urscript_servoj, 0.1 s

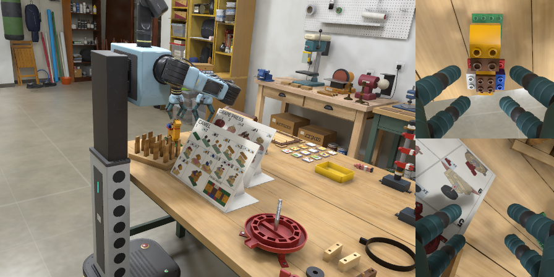R joints 69 9 -80 89 69 -95 -57, 424 40 1001, 0 0 -100, -70 71 0, 45, tips 19 -31 131, 19 31 131, -19 30 130, -19 -30 131. L joints 63 68 -84 120 66 -82 42, 403 280 955, 6 10 -99, -98 21 -3, 48, tips 19 33 131, 19 -32 130, -19 -24 130, -19 24 130. Torso joints 808. Base. Camera -639 -1374 1501, 58 74 -33, 80 -59 7
servoj([1.2109, 0.1615, -1.4046, 1.5580, 1.2119, -1.6599, -0.9987]) # right
rq_move(152) # right
set_thumb([0.019, -0.031, 0.131]) # right
set_index([0.019, 0.031, 0.131]) # right
set_middle([-0.019, 0.030, 0.130]) # right
set_ring([-0.019, -0.030, 0.131]) # right
servoj([1.1042, 1.1797, -1.4590, 2.0906, 1.1458, -1.4307, 0.7398]) # left
rq_move(145) # left
set_thumb([0.019, 0.033, 0.131]) # left
set_index([0.019, -0.032, 0.130]) # left
set_middle([-0.019, -0.024, 0.130]) # left
set_ring([-0.019, 0.024, 0.130]) # left
set_torso([0.808])
set_base([0.000, 0.000, 0.0000])

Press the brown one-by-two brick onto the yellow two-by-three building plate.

set_index([0.019, 0.030, 0.131]) # right
servoj([1.1820, 1.2352, -1.3634, 2.1146, 1.3398, -1.5130, 0.6666]) # left
rq_move(151) # left
set_thumb([0.019, 0.031, 0.131]) # left
set_index([0.019, -0.031, 0.131]) # left
set_middle([-0.019, -0.030, 0.131]) # left
set_ring([-0.019, 0.030, 0.131]) # left
set_base([0.000, 0.000, 0.0001])
